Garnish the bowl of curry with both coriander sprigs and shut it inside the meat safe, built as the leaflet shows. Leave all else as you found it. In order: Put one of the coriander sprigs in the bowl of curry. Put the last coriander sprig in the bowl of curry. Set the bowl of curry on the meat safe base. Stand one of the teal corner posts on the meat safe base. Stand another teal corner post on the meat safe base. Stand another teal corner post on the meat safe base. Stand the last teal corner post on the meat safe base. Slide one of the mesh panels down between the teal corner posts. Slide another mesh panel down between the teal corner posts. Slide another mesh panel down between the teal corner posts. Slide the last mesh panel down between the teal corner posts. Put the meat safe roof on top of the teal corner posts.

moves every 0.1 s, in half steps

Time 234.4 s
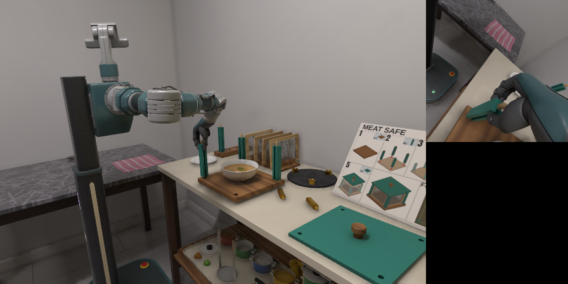C515 R486581536503600498441503581020t515530625i523565625m507564625r490543556l478542550e465524448

R498518500
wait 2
Rt500514496i500495499m499492497
R498500500t500505499i500498500m500497499
R498498500t500499500i500501500m500501500
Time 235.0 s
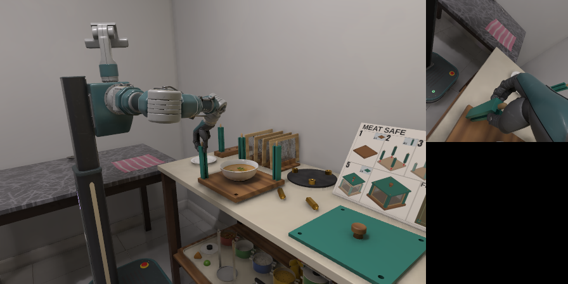C515 R487583536503600498441503581020t515529625i523565625m507564625r490543556l478542550e466524448

R498494500t500499500i500501500m500501500
R496480500t500498500i500502500m500502500
R496460502t500498500i500502500m500502500
R497434506t500494500i500506500m500505500r500499501l500499501
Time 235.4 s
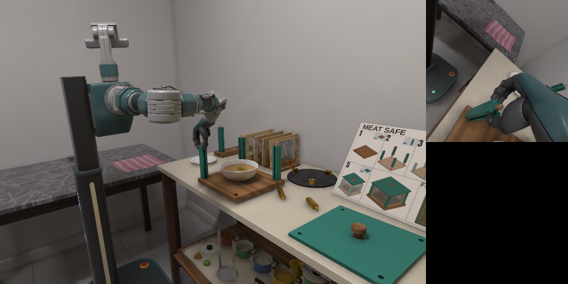C515 R487579536503600498441503581025t515527625i523567625m507567625r490543556l478542550e465524448

R502418518t500491500i500509500m500509500r500500503l501497503
R508428549i500507500r500498506l500499504
R515448583r500499503l500499503
R519468605500500502500r501497504l501500506
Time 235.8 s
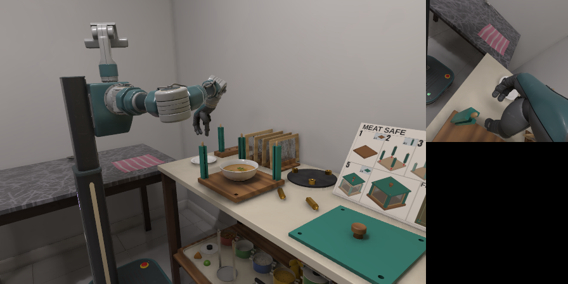C515 R489565545503600498441503581042t515518625i523575625m507575625r490541561l478540554e474524455

R522478611500502502500r500498504
R522484611r500498503
R520486611m499500500r500500502l500500502
R520490611502502500500r500501501
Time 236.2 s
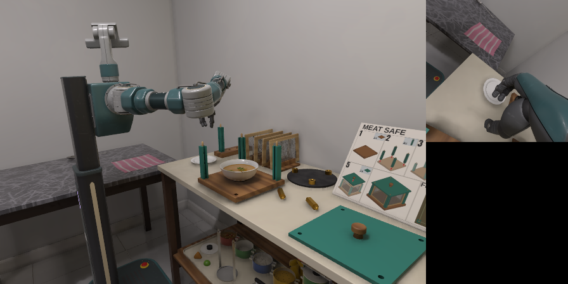C515 R494561568502600498442503581043t515518625i523575625m507575625r490539564l479539559e490524475

R520494611r500501501
R520496611r500501501
R520498611500502500500
R522502611r500500501
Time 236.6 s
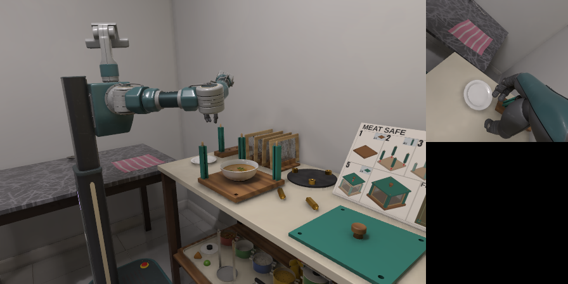C515 R499561592501600498443503582043t515518625i523575625m506575625r490540566l479539560e499524497

R522504611502502500500
R522508609
R522510609502502500500
R522514609
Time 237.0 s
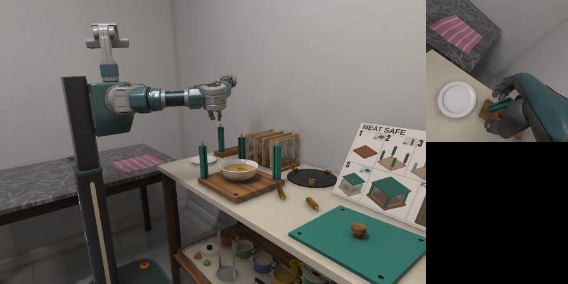C515 R504562615500600498444502583043t515518625i523575625m506575625r490540566l479539560e502525520

R522518609
R519520603
R518520591502502500500
R511520561
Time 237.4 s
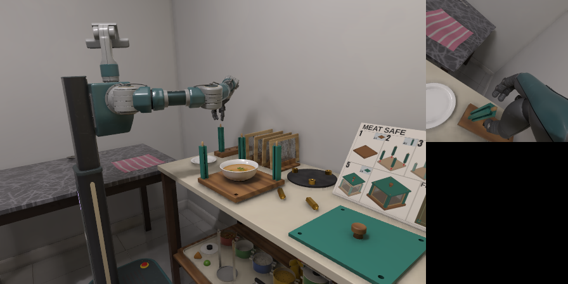C515 R509566637500600498444501583043t515518625i523575625m506575625r490540566l479539560e498526544

R507520534
R503512512
hold
hold
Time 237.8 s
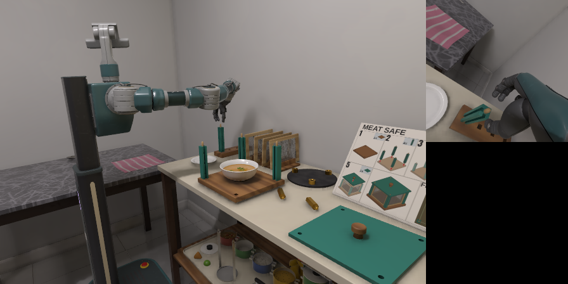C515 R510569641500600499445501583043t515518625i523575625m506575625r490540566l479539560e496528549

hold
R498516498
R498534498
R498552500
